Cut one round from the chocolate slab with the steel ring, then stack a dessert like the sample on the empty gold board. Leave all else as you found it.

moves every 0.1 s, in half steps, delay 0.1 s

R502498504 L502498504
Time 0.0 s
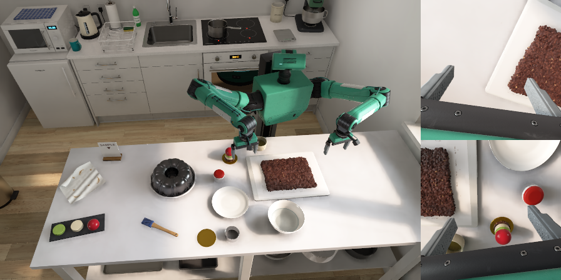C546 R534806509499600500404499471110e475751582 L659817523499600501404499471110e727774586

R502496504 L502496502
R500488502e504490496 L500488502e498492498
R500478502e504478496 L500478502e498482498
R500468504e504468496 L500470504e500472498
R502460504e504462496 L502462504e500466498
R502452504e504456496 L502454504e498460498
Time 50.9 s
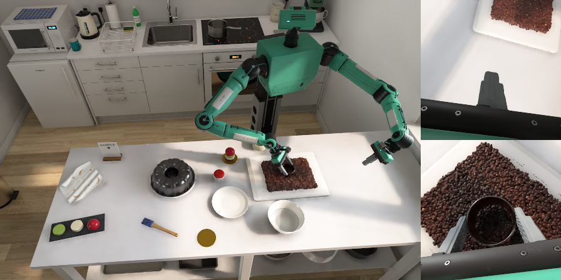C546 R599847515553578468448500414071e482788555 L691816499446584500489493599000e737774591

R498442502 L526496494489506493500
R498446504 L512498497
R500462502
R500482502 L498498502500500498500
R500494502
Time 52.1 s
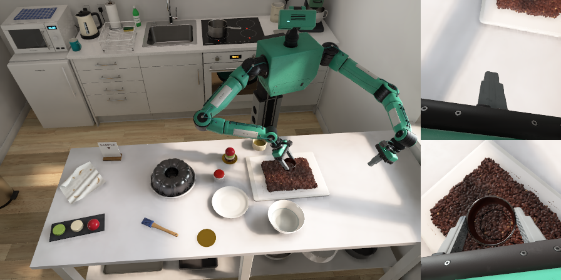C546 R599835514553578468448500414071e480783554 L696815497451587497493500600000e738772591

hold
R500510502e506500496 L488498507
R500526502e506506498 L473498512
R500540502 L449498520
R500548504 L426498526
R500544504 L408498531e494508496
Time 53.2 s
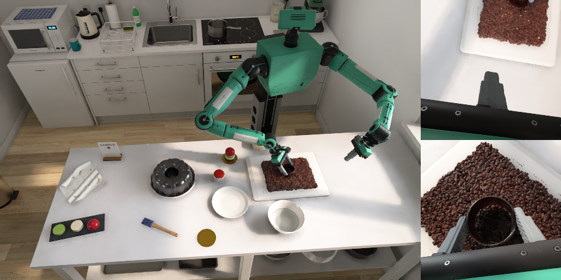C546 R599848514553578468448500414071e482787555 L666815507451587497493500600000e736775591

L485498509
hold
L500498502
hold
hold
R500502502
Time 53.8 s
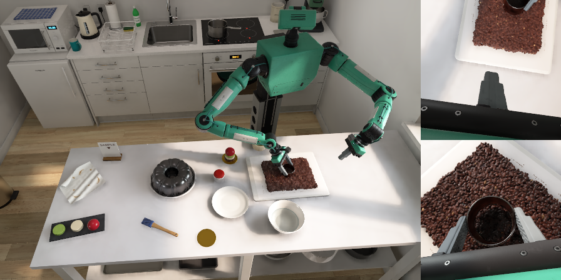C546 R599848514553579468448500414071e482787555 L661815509450587497493500600000e735776590

R500506502
R500508502
R502508502
R502508502
R500508502
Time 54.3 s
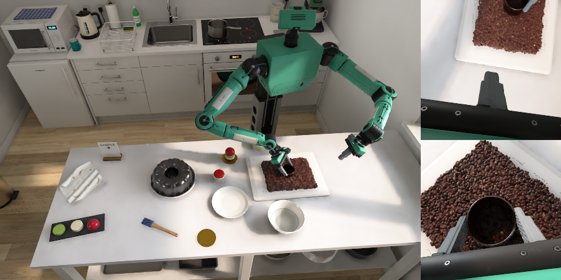C546 R599850514553578468448500414071e482788555 L661815509450587497493500600000e735776590

R500508502
R500508504
R500508504
R500506502
R500506502
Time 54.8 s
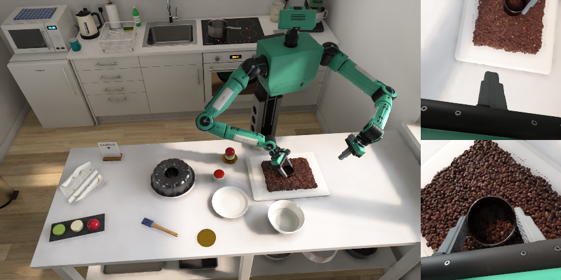C546 R599852514553579468448500414071e483789555 L661815509450587497493500600000e735776590

R500510502
R500498502500500500500
R500498502500500502500
R502498502
hold
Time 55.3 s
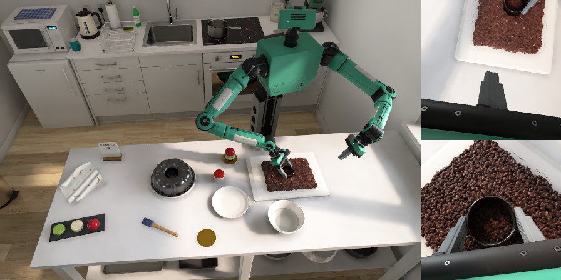C546 R599853514553578468448500414071e483790555 L661815509450587497493500600000e735776590

hold
hold
hold
hold
hold
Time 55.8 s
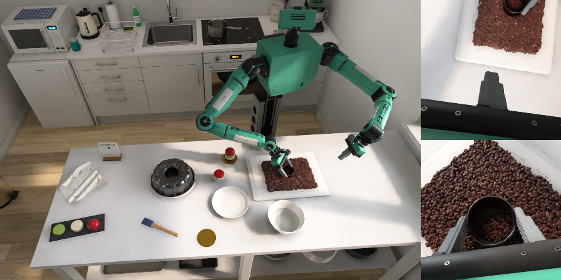C546 R599853514553579468448500414071e483790555 L661815509450587497493500600000e735776590

hold
hold
hold
R500500502
R500502502500502500500
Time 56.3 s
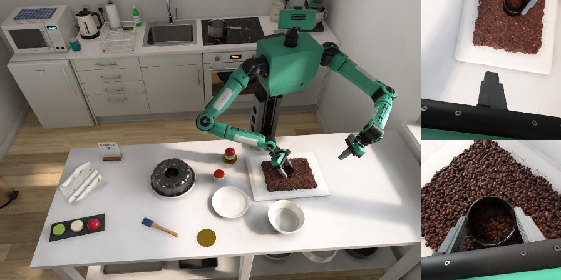C546 R599853514553579468448500414071e483790555 L661815509450587497493500600000e735776590

R500504504500508500500
R500506504500516500500
R500506502500526502500
R500506502502534502500
R502506502502538502500
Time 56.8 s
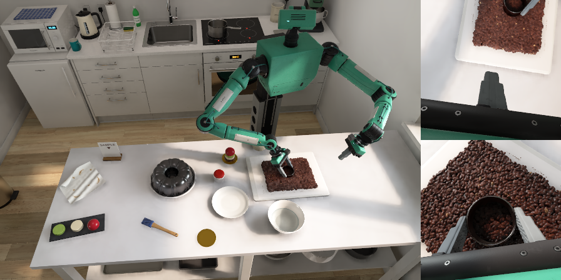C546 R599853514550578462440500420071e484793557 L661815509450587497493500600000e735776590

R500506504502538500500
R500504502502534500500
R498504502502524500500
R500504502502506500500
R498504502502490500500
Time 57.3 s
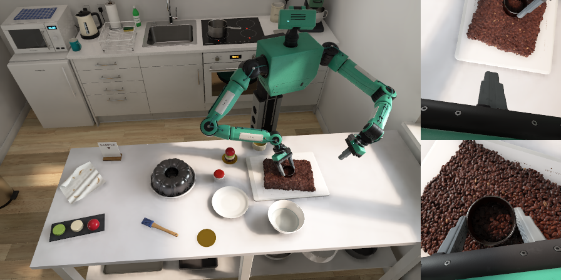C546 R599853514537578450420499440071e489802559 L661815509450587497493500600000e735776590

R498504502502476500500
R500504502502464500500e479460488
R500504502500460500500
R498504502500460500500
R498504504500460500500
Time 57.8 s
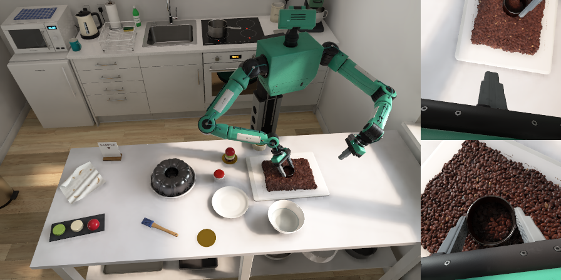C546 R600853514547579459434500425070e485795557 L661815509450587497493500600000e735776590

R498504502500460500500
R498504502500462500500
R498504502500462502500
R498504502500468502500
R498504500500476502500
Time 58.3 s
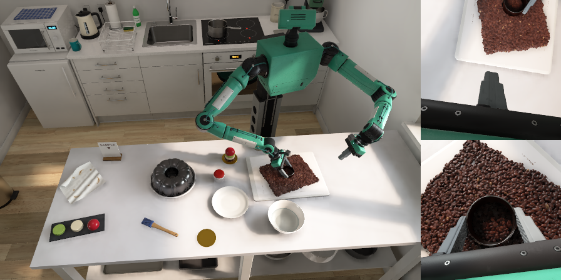C546 R600853515558578478464501407070e482786553 L661815509450587497493500600000e735776590

hold
hold
hold
hold
hold
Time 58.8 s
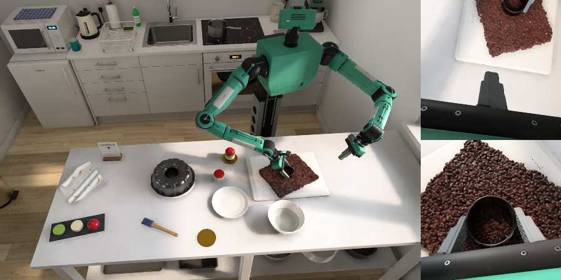C546 R599853514560579484473501404070e483783552 L661815509450587497493500600000e735776590

hold
hold
hold
hold
hold
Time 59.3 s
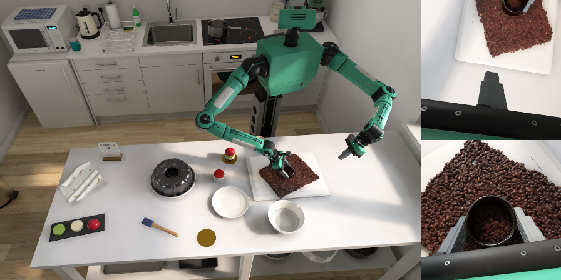C546 R599853514560579484473500404070e483783552 L661815509450587497493500600000e735776590

hold
hold
hold
hold
hold
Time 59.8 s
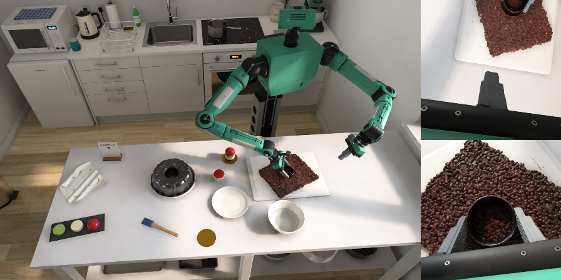C546 R599853514560579484474500404070e483783552 L661815509450587497493500600000e735776590

hold
hold
R500502504500506500500
R500502502500512500500
R500502502500520500500
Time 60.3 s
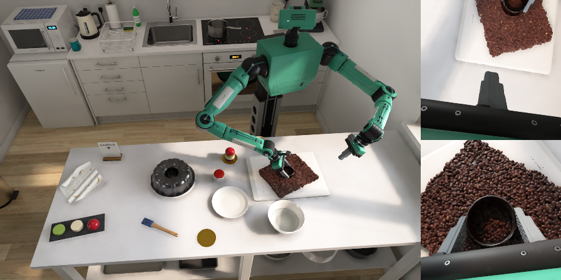C546 R599853514560578483473500404070e482783552 L661815509450587497493500600000e735776590

R500504502500526502500
R500502504500530502500
R500502502500532500500
R500502500502532500500e509526507
R502502502502530500500
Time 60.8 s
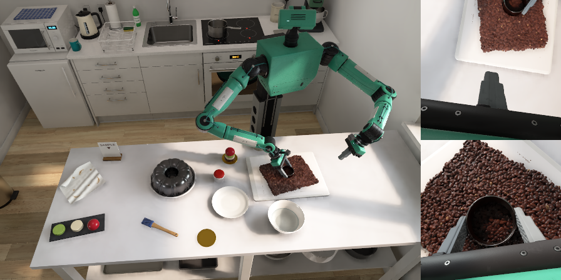C546 R599853514554579470452500412070e483789555 L661815509450587497493500600000e735776590

R502502502502526500500
R500502504502520500500
R500502502502512500500
R500502502
hold
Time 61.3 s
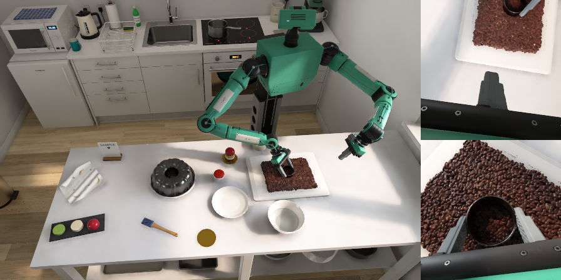C546 R599853514547579461437499423070e484794556 L661815509450587497493500600000e735776590

hold
hold
hold
hold
hold
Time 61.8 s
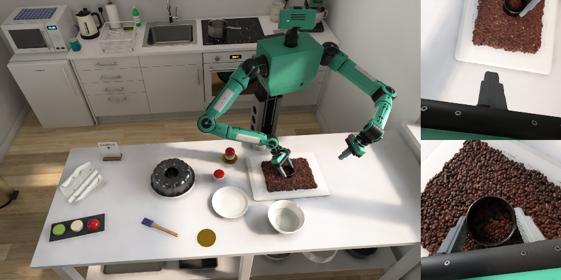C546 R599853514547579460436499423070e485794556 L661815509450587497493500600000e735776590

hold
hold
hold
hold
hold
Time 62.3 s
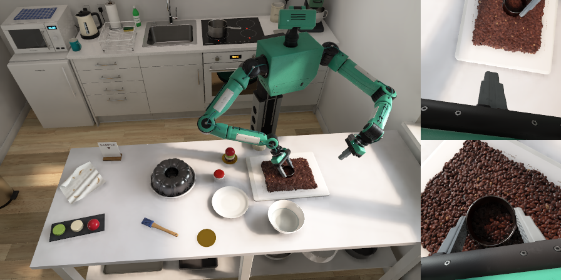C546 R599853514547579460436500423070e485794557 L661815509450587497493500600000e735776590

hold
hold
hold
hold
R500498504
R500494504
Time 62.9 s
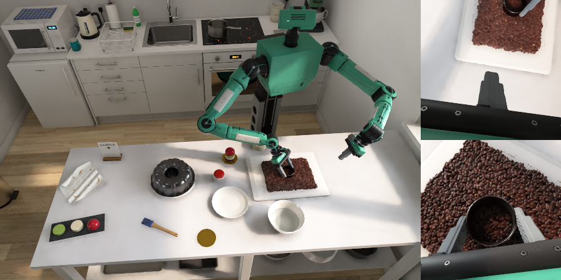C546 R599853514547579460436500423070e485794557 L661815509450587497493500600000e735776590

R500488502
R500482502500500498500
R500476502
R498476504
R500474502
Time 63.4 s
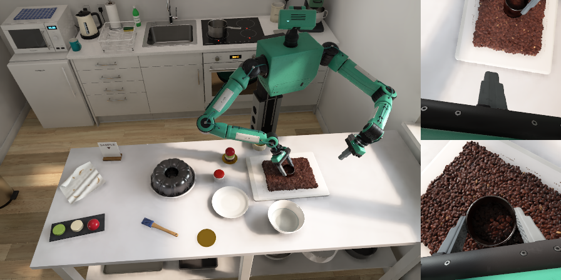C546 R599850514548578460436500423070e484793556 L661815509450587497493500600000e735776590

R500472502
R500470502
R500472502
R500482502
hold
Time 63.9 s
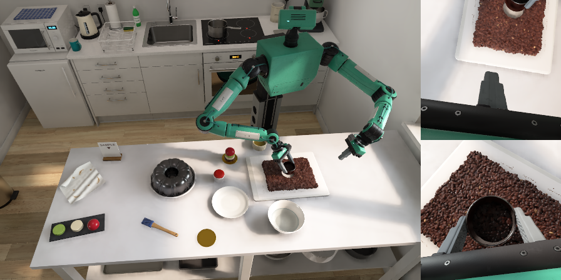C546 R599843514548578460436500423070e483790555 L661815509450587497493500600000e735776590

hold
hold
hold
hold
hold
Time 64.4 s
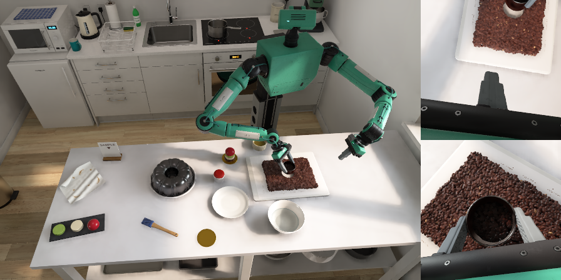C546 R599843514548578460436500423070e483790555 L661815509450587497493500600000e735776590

R500488502 L512498499
R502474502 L528500496
R510452493e508480479 L553502488
R519438487500498502500 L575504482
R529446482500488502500 L592506475
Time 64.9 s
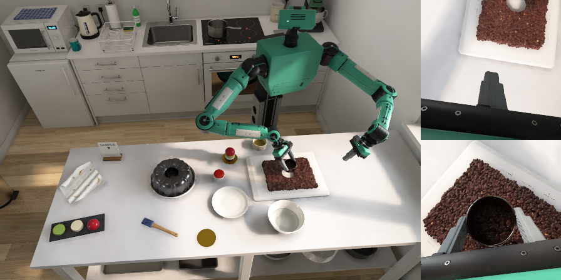C546 R600836513548578460436500423070e483788554 L669816506450587497493500600000e736776591

R534460477500476500500 L598506473
R544470469500468500500 L594504475
R551474462500464500500 L583504480
R557476460498464500500 L561504485
R557476458498466500500 L537502491e498488494
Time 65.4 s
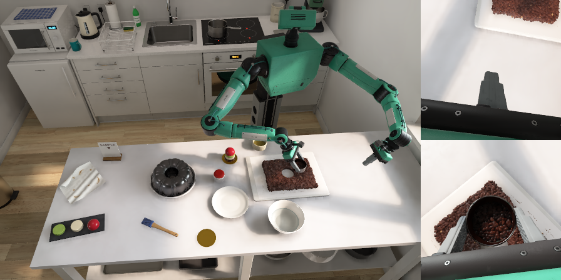C546 R612827505555579474457500410070e491783545 L693817499450586497493500600000e738774593

R553476462500470500500 L516498499e497490492
R546478467500474500500
R532484478500480500500 L500498504
R519490487498488498500
R508494495
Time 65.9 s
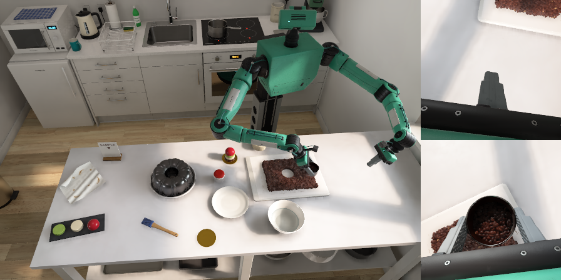C546 R624823495560579488479500402070e503780536 L696818498450586497493500600000e739773592

hold
R498496502500500500500 L498498502
R498498502
hold
hold
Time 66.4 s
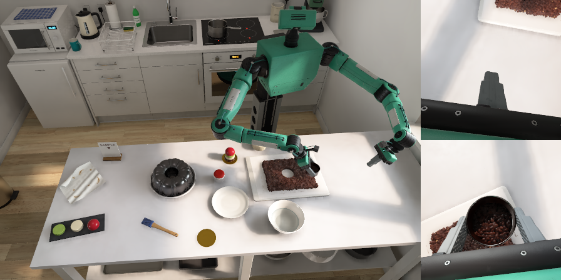C546 R624822495560579488481500402070e504780535 L696818498450587497493500600000e738773592

hold
hold
R496500504 L496496502
hold
R498498502
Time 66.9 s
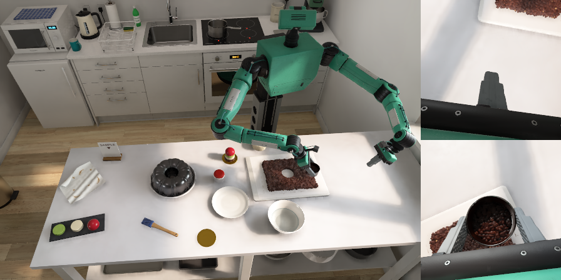C546 R624822495560579488481500402070e504780535 L696818498450587497493500600000e738773592

hold
hold
hold
hold
hold
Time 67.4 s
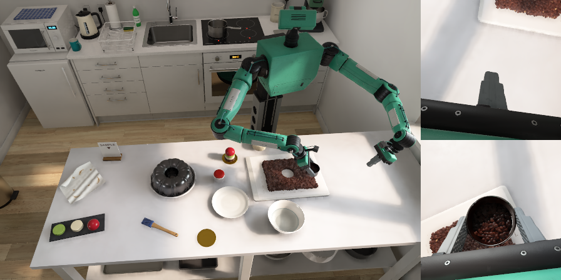C546 R624822495560579488481500402070e504780535 L696818498450587497493500600000e738773592

B499498500
B497490498
B493479496
B490469494
B487460493
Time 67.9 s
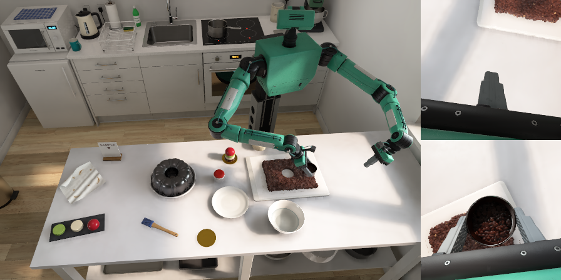C546 R618822495560579487480500402070e499780536 L690818498450586497494500600000e734773592

B484451491
B481444490
B479439489
B478436488
B478435487
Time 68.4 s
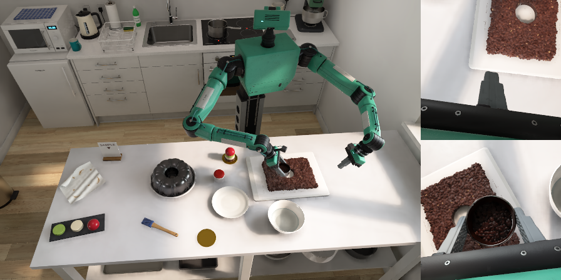C546 R581822496560579485476500403070e467780541 L653818496450586499498500600000e704773588

B479436487
B480439488
B481444490
L505500503 B483450491
B486458492
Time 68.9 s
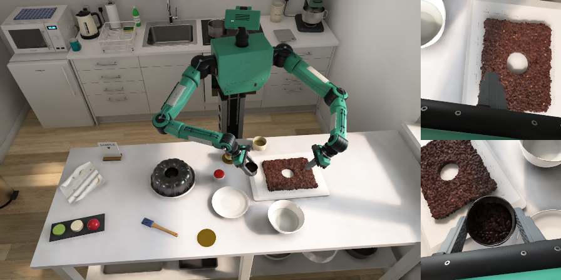C546 R540822498559579483472500404070e428780548 L612818495450587501502500600000e666773585

B490467494
B493478496
B496489498
B499493498
B502487497
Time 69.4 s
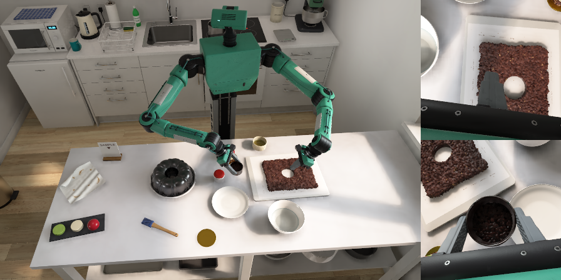C546 R524822499559579482471500404070e410780552 L596818495450587502503500600000e649773584

B504474495
B505460492
B505450489
B506442487
B507438487
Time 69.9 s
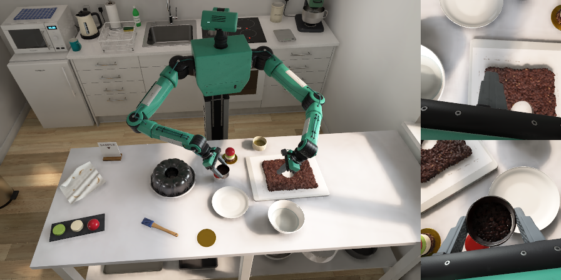C546 R501822493558579480468500405070e392780550 L573818487450587503506500600000e631773576

B507436487
B507437487
B506441487
B505447488
B505457490
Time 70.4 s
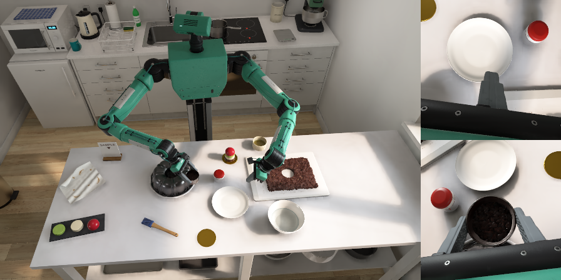C546 R462822485557579477463500407070e355780546 L534818476450587506511500599000e596773562

B504469493
B502482496
hold
hold
hold
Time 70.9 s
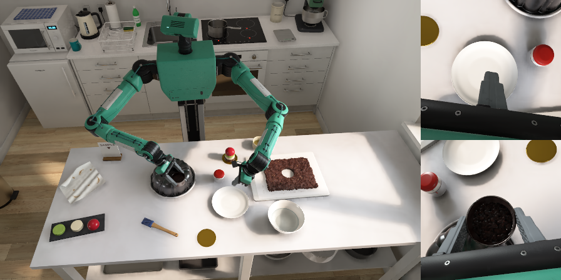C546 R448822483557579476462500408070e339780546 L520818472450587506513500599000e580773556

hold
hold
hold
hold
hold
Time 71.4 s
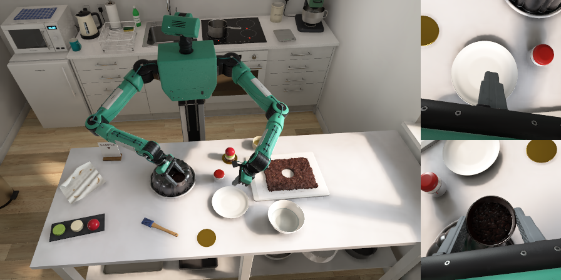C546 R448822483557579476462500408070e339780546 L519818472450587506513500599000e580773556

hold
hold
hold
hold
hold
